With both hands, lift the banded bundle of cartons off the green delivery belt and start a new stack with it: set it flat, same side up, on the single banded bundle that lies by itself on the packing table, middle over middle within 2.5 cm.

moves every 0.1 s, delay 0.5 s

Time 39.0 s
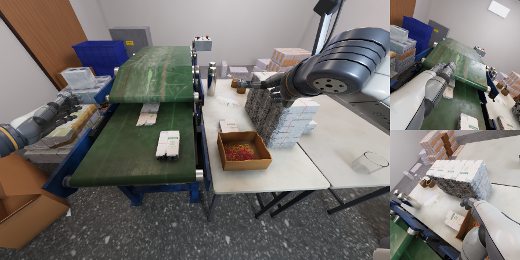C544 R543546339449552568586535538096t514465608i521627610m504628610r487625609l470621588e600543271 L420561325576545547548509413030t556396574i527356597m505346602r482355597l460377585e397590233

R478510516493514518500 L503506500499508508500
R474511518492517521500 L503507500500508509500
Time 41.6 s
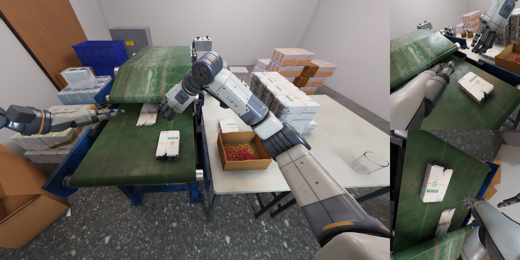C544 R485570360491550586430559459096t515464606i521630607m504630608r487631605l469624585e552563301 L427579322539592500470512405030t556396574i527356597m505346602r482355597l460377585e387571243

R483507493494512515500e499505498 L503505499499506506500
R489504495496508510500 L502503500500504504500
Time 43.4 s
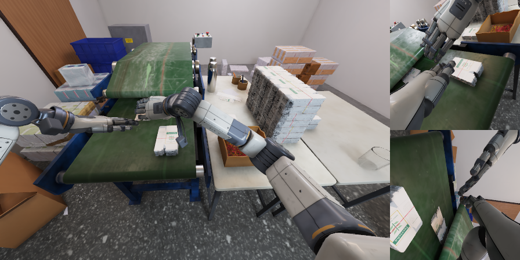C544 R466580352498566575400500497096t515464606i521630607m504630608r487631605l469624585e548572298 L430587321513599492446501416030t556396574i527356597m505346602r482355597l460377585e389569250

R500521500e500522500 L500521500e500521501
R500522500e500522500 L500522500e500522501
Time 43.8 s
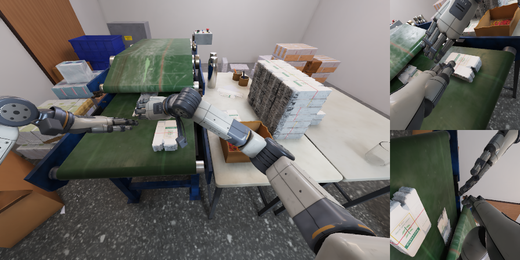C544 R465580352498566575400500497096t515464606i521630607m504630608r487631605l469624585e548572298 L430586320513599492446501416030t556396574i527356597m505346602r482355597l460377585e389569249

R500521500e500522500 L500521500e500522501
R500519500e500521500 L500518500e501521502
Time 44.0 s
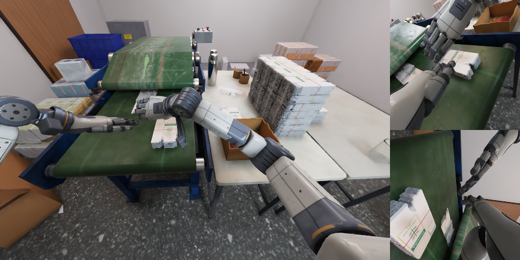C544 R466580352498566575400500497096t515464606i521630607m504630608r487631605l469624585e548572298 L430586320513599492446501416030t556396574i527356597m505346602r482355597l460377585e389569249

R500514500e500516501 L500513500e501518503
R500507500e500509501 L500508500e500510502
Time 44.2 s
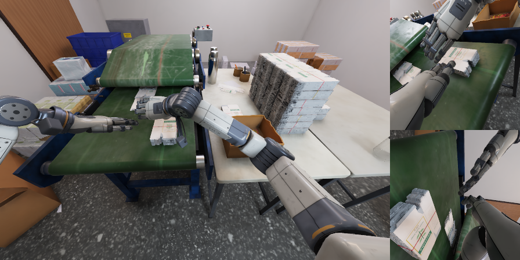C544 R466580352498566575400500497096t515464606i521630607m504630608r487631605l469624585e548572298 L430586320513599492446501416030t556396574i527356597m505346602r482355597l460377585e389569249

hold
L500500500
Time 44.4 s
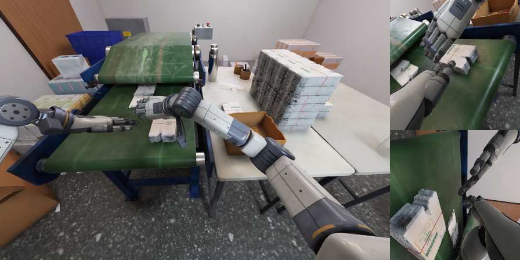C544 R466580352498566575400500497096t515464606i521630607m504630608r487631605l469624585e548571298 L430586320513599492446501416030t556396574i527356597m505346602r482355597l460377585e389569249

hold
hold
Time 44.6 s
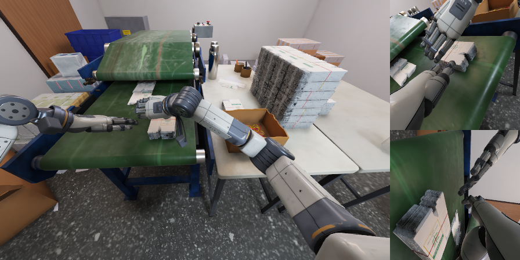C544 R466579352498566575400500497096t515464606i521630607m504630608r487631605l469624585e548572298 L430586320513599492446501416030t556396574i527356597m505346602r482355597l460377585e389569250

R500501500
R500506500t500507508i500488510m500488510r500488510l502489511 L500506500
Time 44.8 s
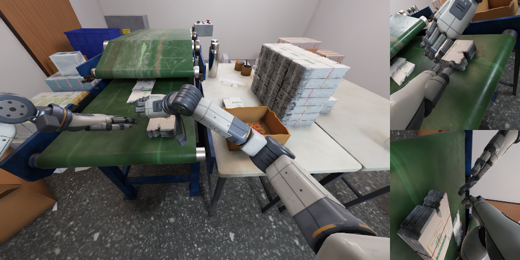C544 R466578352498566575400500497096t515464606i521630607m504630608r487631605l469624585e547572299 L430585320513599492446501416030t556396574i527356597m505346602r482355597l460377585e389570250

R500514499t500512510 L501516500
R500519499t500511509i500487510m500488510r500487510l502489510 L503521499
R500519499t500509505i500487508m500488508r500487508l501489508 L506521500
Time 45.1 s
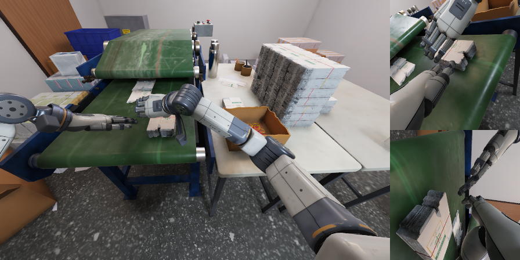C544 R466578352498566575400500497096t515464606i521630607m504630608r487631605l469624585e547572299 L430585320513599492446501416030t556396574i527356597m505346602r482355597l460377585e389570250

R500514500i500487507m500487507r500487507l500491506 L507517500
R500507500t500504502i500487506m500487505r500487505 L508511500
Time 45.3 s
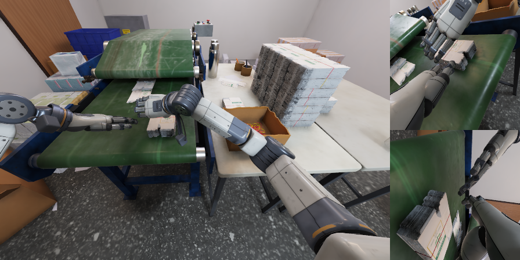C544 R466578352498566575400500497096t515464606i521629607m504630608r487631605l469623585e547572299 L430585320513599492446501416030t556396574i527356597m505346602r482355597l460377585e389570250

R501504501t500504502i501500500m500487502r500488502l500497502 L508505501
Rt500506504i501501499m500490501r500494500l500497502 L508502501
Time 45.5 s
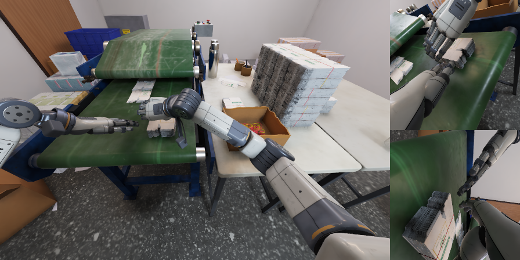C544 R466582352498566575400500497096t515472614i521619616m504620617r487621613l472612597e548573298 L431589320514599492446501416030t556396574i527356597m505346602r482355597l460377585e389571249

Rt500508504m500501500r500495500l500497502 L508500500
Rt500512504m501502500l500497502 L508500500
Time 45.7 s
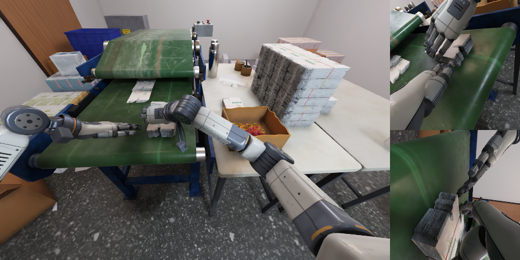C544 R465586352498566575400500497096t515477617i521612621m504613622r487613618l472606601e548576297 L432593320513599492446501416030t556396574i527356597m505346602r482355597l460377585e389572248

R500501500t501509502i500497501m500497500r500501500l500501500 L508500501
Rt501519504i499490503m500489500l500501499 L507500501
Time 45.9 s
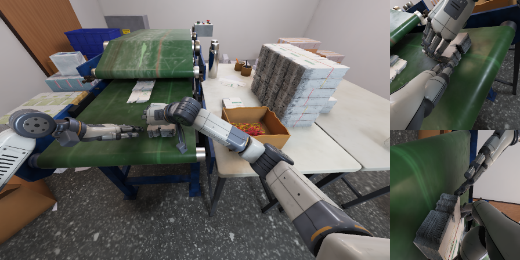C544 R465586352497565576400500496096t515480619i520609623m504605625r487604621l472602603e548577297 L434595320513599493446501416030t556396574i527356597m505346602r482355597l460377585e389573247

Rt502531504i499482505m500484501 L505500500
Rt502535503i500482504m500484500 L503501500i501500500
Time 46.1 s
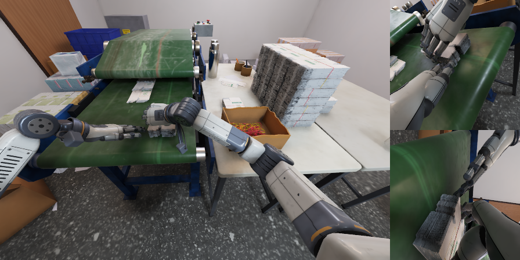C544 R465587352497566575400500496096t515483621i521610622m504601625r487600621l472600605e548577296 L435595320513599492446501416030t556396574i527356597m505346602r482355597l460377585e390574248

Rt502538504i500483505m500480500r500498500l500501500
Rt502540504i500482505r500495500l499500500 Li503499499
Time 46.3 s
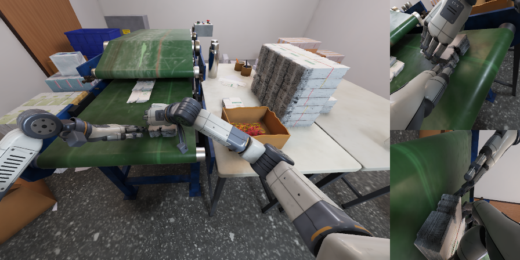C544 R466587352498566575400500497096t514487622i521611621m504604625r487598622l472598606e548577297 L437595320513599493446501416030t556396574i527356597m505346602r482355597l460377585e390574249

Rt502535505i500484505m500482500 Li504499499
R499499500t503541504i500481505m500482499 L502499500
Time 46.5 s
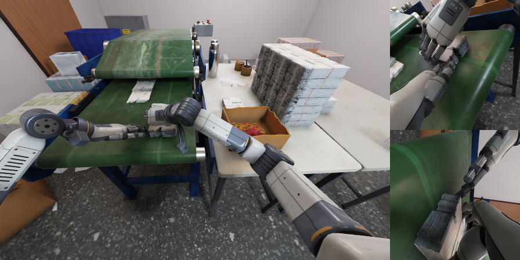C544 R466587352498566575400501497096t514488622i521607623m504602625r487600621l472598606e548577297 L438595321513599493447501416030t556396574i525357597m505346602r482355597l460377585e391575250

R500497500 L505496500i505499499
R501490501 L507490500
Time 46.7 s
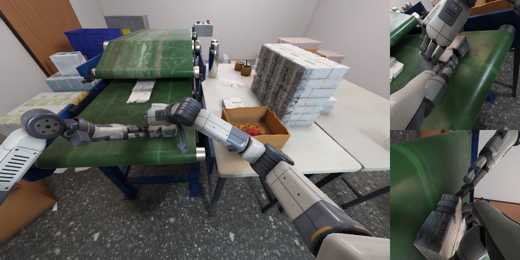C544 R466587352498566575400500497096t514489623i520604623m504601625r487600621l473596606e548577297 L439595321514599493447501415030t556396574i524357597m505346602r482355597l460377585e391575250

R501481501 L507481501i506498497
R502475502 L507476501i507498498
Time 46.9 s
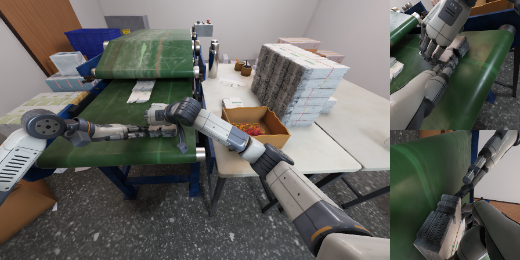C544 R466587352498566575400500497096t514487623i520606623m504601625r487597621l472597606e548577297 L439595321514599493447501415030t556396574i524357597m505346602r482355597l460377585e391575250

R504474503 L509476503500502500500i507498497
R505478503 L509481503i508497496
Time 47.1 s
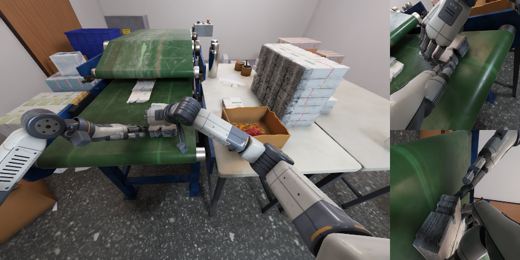C544 R466586352498566575400501497096t514486622i520607623m504600625r487595621l472596606e548577297 L439595321514599493447501415030t556396574i524358598m505346602r482355597l460377585e391575250

L506490501i509497495
hold
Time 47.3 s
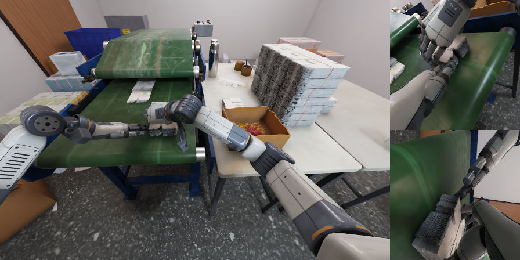C544 R466584352498566575400501497096t514486622i521607624m504600625r487595621l472596606e548576297 L440592321513599492448501415029t556396574i524358599m505346602r482355597l460377585e391575251

L502499499i509497496
Li509498497
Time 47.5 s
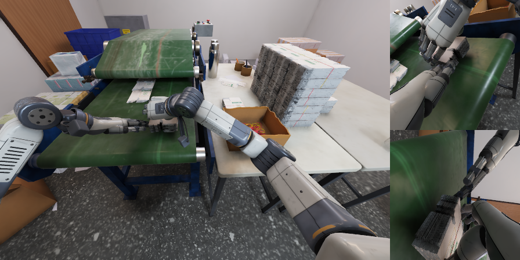C544 R467579353498566575400501496096t514486622i521607624m504600625r487595621l472596606e548573298 L441587321513599492448500415029t556396574i524358599m505346602r482355597l460377585e392573254

R502496502 L507498502
R511494506 L516496506i510497496
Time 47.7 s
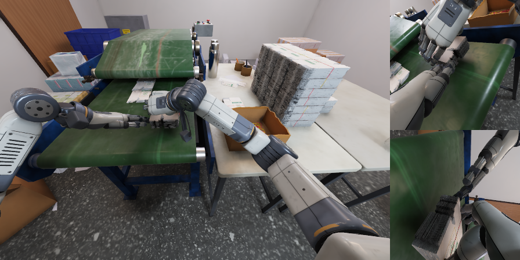C544 R469576353498566575400501496096t514486622i521607624m504600625r487595621l472596606e549571299 L442584322513599492448500415029t556396574i524358598m505346602r482355597l460377585e393573258

R522493510501501501500e517496499 L527495511
R531494514t504542505i500481505m499483500e523496498 L536495515i510497496
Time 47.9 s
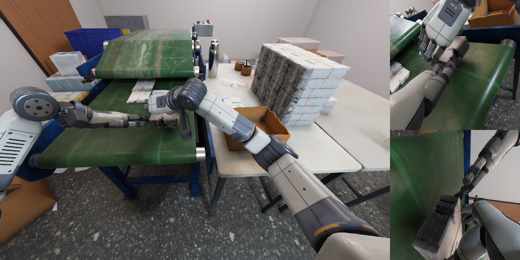C544 R469575353498566575400501496096t514486622i521607624m504600625r487595621l472596606e549571299 L442584322513599492448500415029t556396574i525358598m505346602r482355597l460377585e393572258

R537494517e525497496 L543496518
R543495521e526498494 L548497521500503499500i509497495
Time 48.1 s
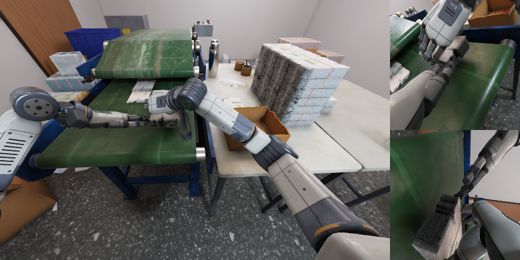C544 R469575354497566575400501496096t514486622i521607624m504600625r487595621l472596606e549571299 L442583322513599492448500415029t556396574i525358598m505346602r482355597l460377585e393572258

R546497523e526497493 L551497523
R549500525500502500500t500518497i499490501m501500500r500502500l500501500 L549499525500502500500i497500501
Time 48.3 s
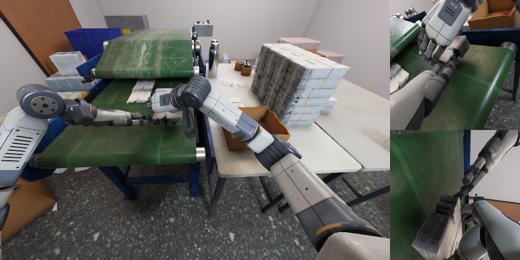C544 R473574355498566575400501496096t514486622i521607624m504600625r487595621l472596606e551570299 L446583324513599492448500414030t556396574i526357597m505346602r482355597l460377585e394573261

R546499523500502500500t497486497i500496498m501496500r500484500l500492503 L546500524501502500500i493502503
R530499515t497475498i500503497m501506500r500495500l501495502 L529500516i493502504
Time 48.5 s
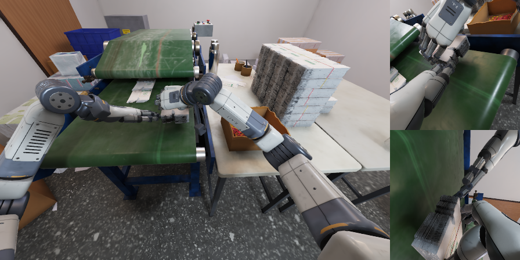C544 R480573359497566575400500496096t515485622i521607624m504599626r487595621l472596606e556570298 L454582327513599492448500414030t556396574i526357598m505346602r482355597l460377585e398573267

Rt498469499i501514497m500513500r500505500l501502499 L510500506
Rt499481499
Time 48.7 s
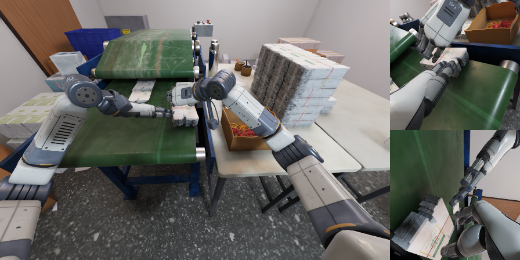C544 R490573363497566575400500496051t518522628i521590628m503585625r487595621l472596606e562569297 L464581332513599491447500415031t556396574i534355594m505346602r482355597l460377585e405574275

R500500500500500500500t500491499i500507499l500505498 L500500500500500500500i499500499
Rt500495499i500504499m500504499r500504500l500504498 Li500499498
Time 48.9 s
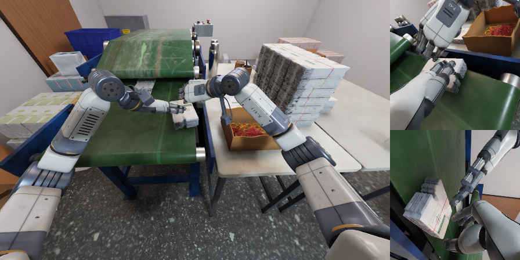C544 R500573368498566575400500497040t518530626i521584629m504585625r487596621l472597606e567569295 L475581337513599491446499416031t556396574i533354594m505346602r482355597l460377585e413573282

R498500499500499500500t500487497i500514496m500515497r500514497l500509495 L496500497500499500500
R495501498t500479492i500521490m500522491r500524490l499520486 L490500493500497500500i500499498
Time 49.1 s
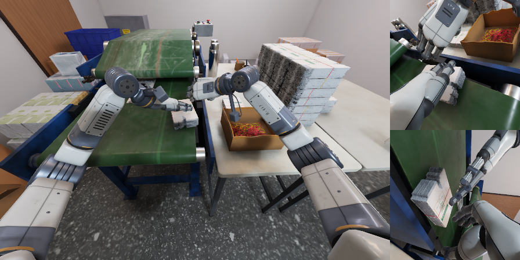C544 R505573371498566575400500498061t515511626i521587627m504586626r487588622l472591608e570568294 L480581340513599491445500417030t556396574i528356596m505346602r482355597l460377585e418572286

R490501497500497500500t501473486i500527484m500527485r500524487l498523482 L482500489500495500500
R486501496500495500500t499479486l498516486 L477501486500493500500
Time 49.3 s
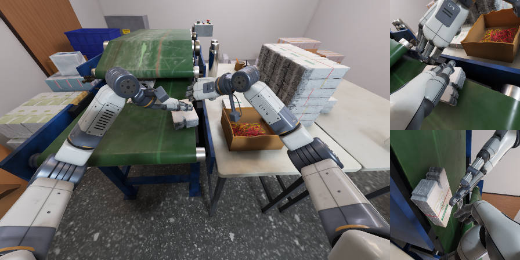C544 R505573371498566575400500498083t515498625i521596626m504596626r487597622l473597606e570568294 L480581340513599492445500417030t556396574i527356597m505346602r482355597l460377585e419572287

R483503494500494500500t497488490i500511492m500511492r500509493 L474503483500492500500
R480505493500493500500t500496495r500506495l499504495 L474505482500492500500
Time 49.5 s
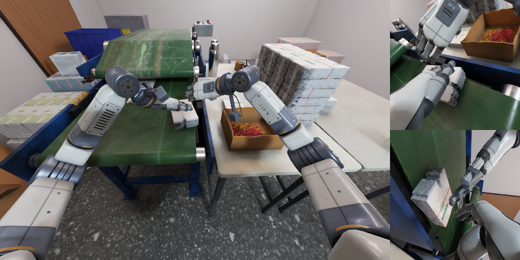C544 R505573371498566575400500498088t515496624i521598625m504598625r487599622l473598605e570568294 L480581340513599491445500416030t556396574i527358598m505346602r482355597l460377585e419572287

R479507493499493500500t501499498r500504497 L476506484500493500500
R480509493499493499500 L478508486500494500500
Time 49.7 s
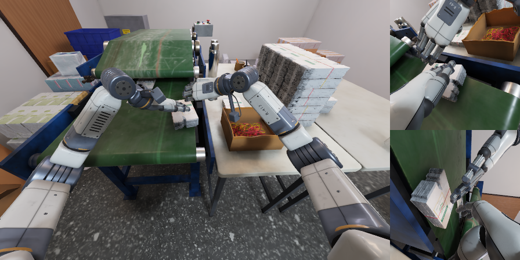C544 R504573370497566575400500497096t515481620i521613619m504614620r487616616l472612597e570568294 L477581338513599492447500415029t556396574i527358599m505346602r482355597l460377585e417572285

R482510494500494499500 L483507489499495500500
R484510495500495500500 L488506492499496500500
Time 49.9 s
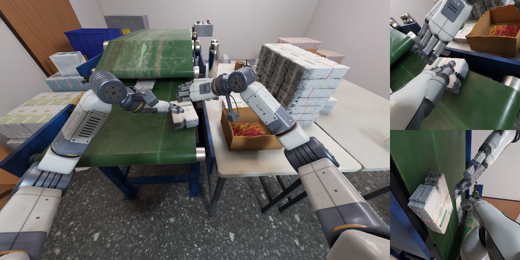C544 R500573369494566575400500492096t515467611i521627610m504627611r487625609l471621588e568568295 L471581334514599493452500412029t556396574i527359600m505346602r482355597l460377585e413573282

R487508496500496500500 L492504495
R492505498500497500500 L495502497500499501500
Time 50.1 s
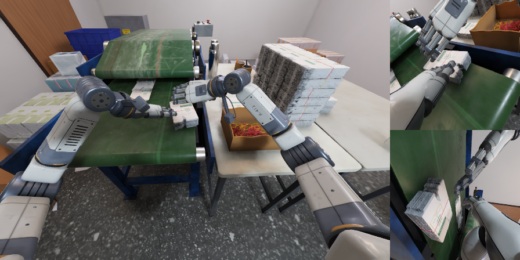C544 R496574368490566575401500487096t514465608i521628608m504629609r487629606l470623586e567569295 L466582331514599494458501409029t556396574i526359600m505346602r482355597l460377585e408575277

R496503499
R498501499 L499500500
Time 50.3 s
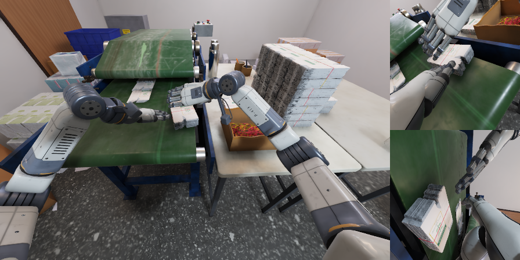C544 R491576366487566574402500482096t515465607i521629608m504630609r487630605l470623586e564570296 L461584328515599495462501408029t556396574i526359600m505346602r482355597l460377585e403575272

hold
hold
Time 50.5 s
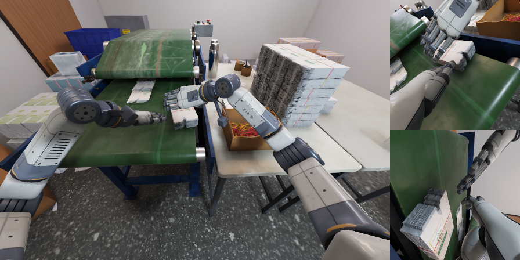C544 R488578365484566573402500478096t515465607i521629608m504630609r487630605l470623586e563571296 L459585326515599495464501407029t556396574i526359600m505346602r482355597l460377585e401576269

R500509500t500502502i500497502m500498502r500497502l501497503 L502510500
R500517501500499500500t500509508i500488510m500488510r500488510l502489511 L504520501
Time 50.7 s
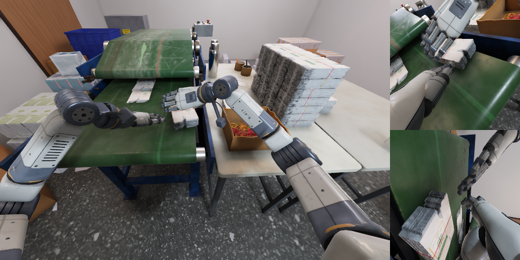C544 R487579365483566573403500477096t515465607i521629608m504630609r487630605l470623586e562571296 L458586326514599495465500406029t556396574i526359600m505346602r482355597l460377585e400576268

R501520501t500512510i500488510r500488510l502488511 L505523501
R501515500t500511507i500487509m500487509r500488509l500488510 L506518502
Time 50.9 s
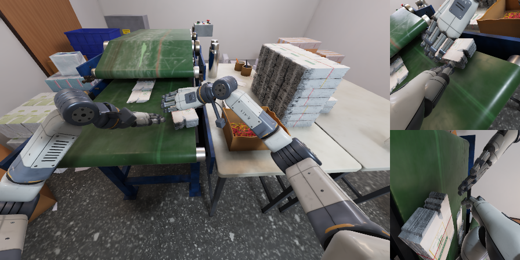C544 R486579365483566573403500477096t515465607i521629608m504630609r487630605l470623586e561571296 L458586326514599495465500406029t556396574i526359600m505346602r482355597l460377585e400576268

R500510499t500507504i500485508m500487508r500487508l500489507 L507512502500499500500
R500504500t500504502i500486507m500487506r500487506l500491506 L507507502
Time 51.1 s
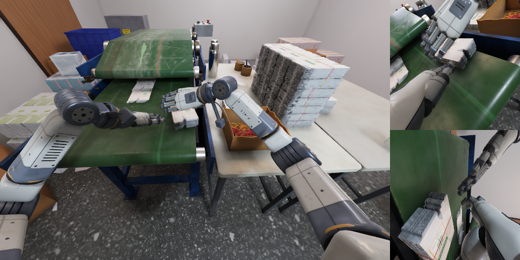C544 R486580365483566573403500477096t515465607i521629608m504630609r487630605l470623586e561571296 L458586326514599495465501406029t556396574i526359600m505346602r482355597l460377585e400576268

R500502500t500504502i500500499m500488504r500487504l501492505 L508503502
Rt500505503i500503498m500488501r500488501 L508501502
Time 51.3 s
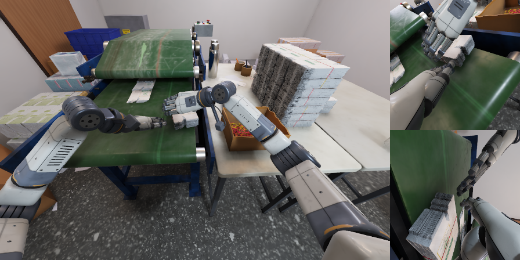C544 R486584365482566573403500476096t515470612i521622614m504623615r487623611l472615594e561573295 L459591326514599495465500406029t556396574i526359600m505346602r482355597l460377585e400578267

Rt500508504m500494500r500495500l500499500 L508500502
Rt500510504m501500500r500496500l500499501 L508500502
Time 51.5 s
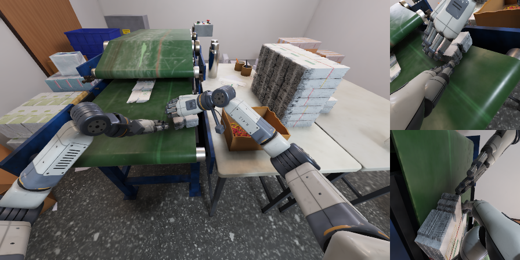C544 R486587365482566573403500476096t515477617i521614619m504616620r487616617l472608600e562575295 L461594327514599495465500406029t556396574i526359600m505346602r482355597l460377585e401579266

Rt501506502i500496502m500497501r500503500l500502499 L508500502
Rt501518504i500489504m500491501 L506500502
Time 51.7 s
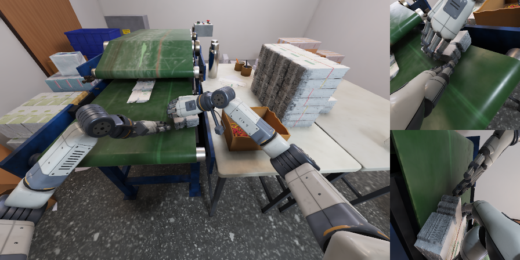C544 R486587365481566573403500476096t515480619i521609623m504607625r487607621l472602603e562575295 L462596327514599495465500406029t556396574i526359600m505346602r482355597l460377585e402580267

R499501500t501531504i500483505m500485501
Rt501534503i500483504m500484500 Li501498497
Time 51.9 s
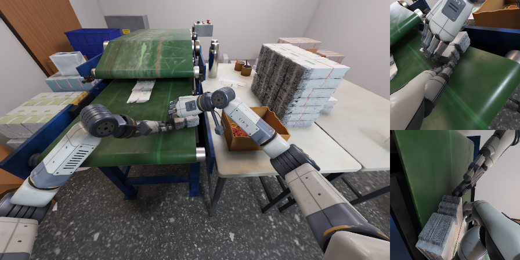C544 R486588365482566573403500476096t515483620i521612621m504602625r487599622l473599605e562575294 L464596327514599495465500406029t556396574i526359600m505346602r482355597l460377585e403581267

Rt502534503i500482505m500477499r500498500l500499501 Li502497496
Rt502536504i500479506m500476499r500494500l500496502
